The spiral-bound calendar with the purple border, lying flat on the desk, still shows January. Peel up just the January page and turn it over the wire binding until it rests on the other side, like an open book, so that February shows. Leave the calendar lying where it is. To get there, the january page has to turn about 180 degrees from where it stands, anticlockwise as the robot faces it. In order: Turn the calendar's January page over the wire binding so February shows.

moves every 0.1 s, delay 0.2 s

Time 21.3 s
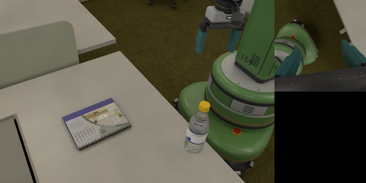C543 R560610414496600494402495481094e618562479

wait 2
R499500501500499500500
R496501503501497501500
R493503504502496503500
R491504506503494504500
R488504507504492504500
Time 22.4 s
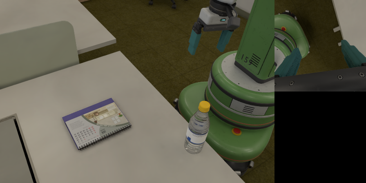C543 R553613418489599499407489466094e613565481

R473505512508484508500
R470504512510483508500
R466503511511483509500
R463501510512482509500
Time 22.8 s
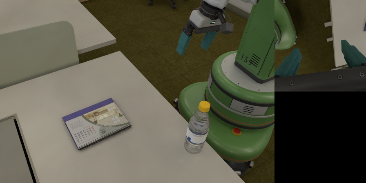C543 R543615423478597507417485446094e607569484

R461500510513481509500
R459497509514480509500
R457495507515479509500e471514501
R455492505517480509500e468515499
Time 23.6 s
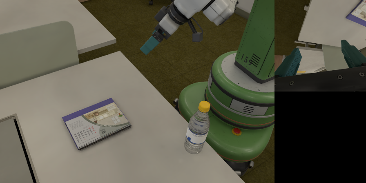C543 R508613428446581523463502407094e584581485

R455480494521482506500e468513486
R457478492522483505500e469512483
R460477490523484504500e470511480
R462476488523486502500e471509477
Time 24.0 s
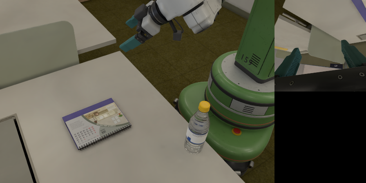C543 R489605426432567529487528405094e570587480

R465476487524487501500e473508474
R469476486524488499500e476507472
R473477485524488498500e480506470
R476478485524489496500e483504468
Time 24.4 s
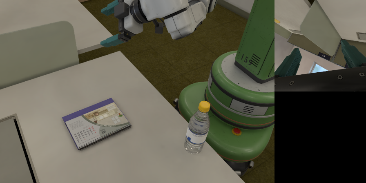C543 R474595421424555535504558419094e558591470

R480481485525491493500e486503465
R484483485524492491500e490502462
R487486486521493488500e494500460
R489490490517495486500
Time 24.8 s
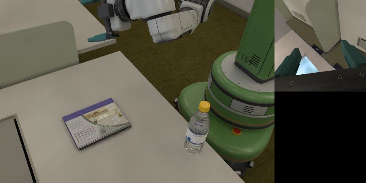C543 R464587415423547542520582446094e551593456

R491495495510499485500
R492500503501504485500e506494453
R493506510491509486500e508492450
R497513516483515488500e509489451
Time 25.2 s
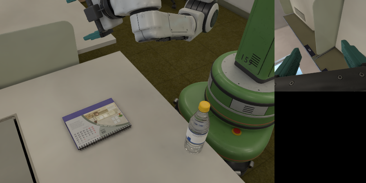C543 R460583412431553549539585464094e550592438

R499516521477520491500e506486453
R502520520472523493500e505482454
R505524515469526495500e504480455
R507528507467529497500e503478457
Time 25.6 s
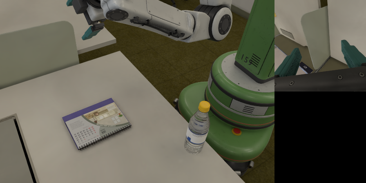C543 R458589418452576545540564434094e553588418

R508530497464531500500e505477460
R507531487462535503500e507476462
R505530479461537505500e509476466
R503526473462537505500e511477471
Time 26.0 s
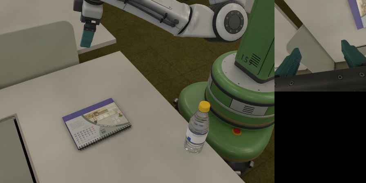C543 R461601420469593518506520402094e555579400

R502520472465537504500e511479476
R503515472467536502500e511480479
R503512474468535500500e512482482
R503509476469534499500e512482484
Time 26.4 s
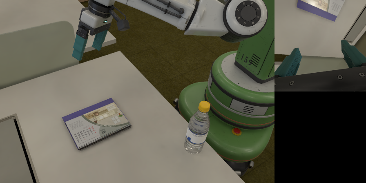C543 R462612409464592485454468417094e559570387

R504508478470533498500e512483486
R505506481471532497500e512483487
R506505484472531496500e512484488
R507504486473530495500e512484489
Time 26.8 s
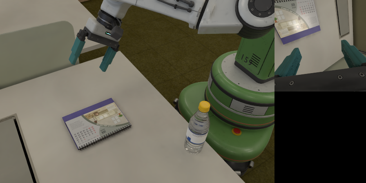C543 R464616399453582466424443469094e564562380

R508504489475528495500e512484490
R509503491476527494500e511484491
R510503493477525494500e511486492
R510503495478524494500e510487493
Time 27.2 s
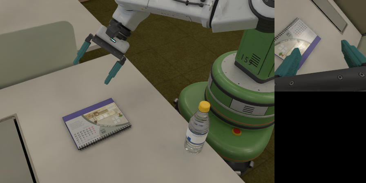C543 R467618394442571459418448525094e569555376

R510503497480522494500e510487493
R510503498482520495500e509487494
R510503499483519495500e509488495
R510502499484517495500e508489495
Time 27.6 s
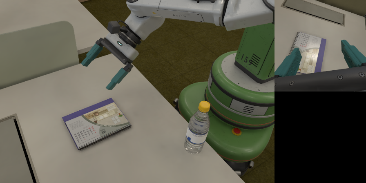C543 R471619392434564459430469564094e574549372

R510502500486515495500e507490496
R509502500488514496500e507491497
R508502501490512497500e506492497
R508501501491510497500e505493497
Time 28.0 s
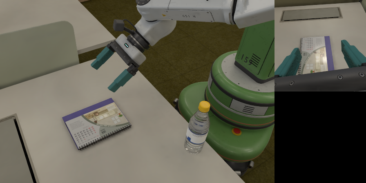C543 R475620392429560462447490584094e577545371

R507501501493508497500e504494498
R505501500494507498500e503495499
R503501501496505499500e502497499
R502500501
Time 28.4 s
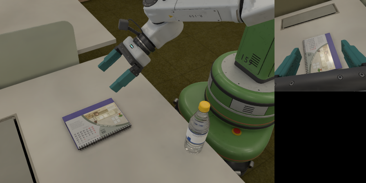C543 R478621392427558465459503591094e579542370

R501499500499501500500
R500500500
hold
hold
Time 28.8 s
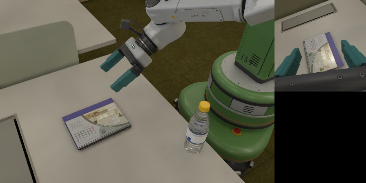C543 R479621392426558466463506593094e580541369

hold
R496506497
R491514493
R485523489
R482530486
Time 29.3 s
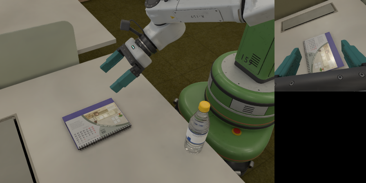C543 R478622392426558466463506593094e579541369

R479535484
R479534484e480519508
R483527487500499499500e484516507
R489518492
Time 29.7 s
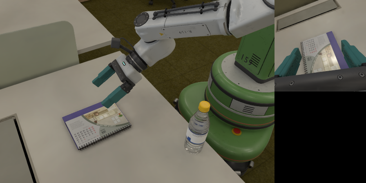C543 R471634386426558466463506593094e572547371

R495509496
hold
R500500500
hold
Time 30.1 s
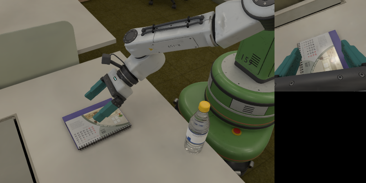C543 R466642382426558466462506592094e566553373

hold
R500501500
R500503500
R500505500500501501500
R500505500
R501506500
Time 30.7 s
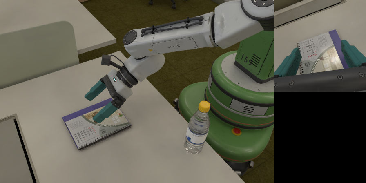C543 R466643382426558466462506592094e566553373

R500506500
R500506500
R500505500
R501505500
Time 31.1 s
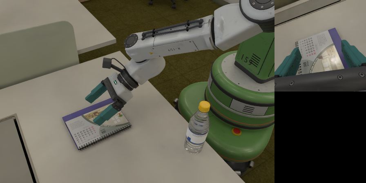C543 R466646382426558466463506593094e566555375

R500506500
R500506500
R500506500
R500505500
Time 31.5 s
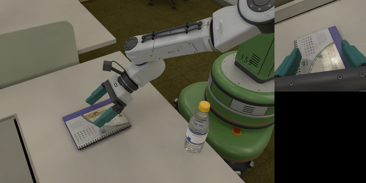C543 R466648382426558466463506593094e566556376

R500505501
R500506501
R501506500
R500506500
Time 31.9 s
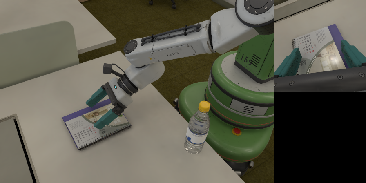C543 R466650382426558466463506593094e566558377

R500505500
R500505500
hold
R500500500
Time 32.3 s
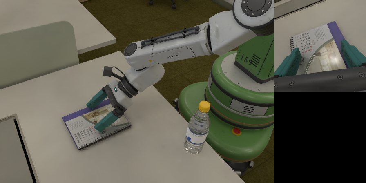C543 R466653382426558466463506593094e565559378

R500499500
hold
hold
hold
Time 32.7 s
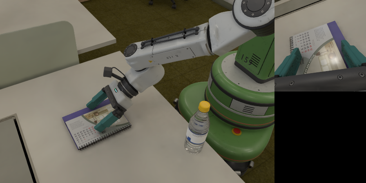C543 R466653382425558466463506593094e565559378

hold
R502500498
R503500496500499499500
R503499495
R502499497
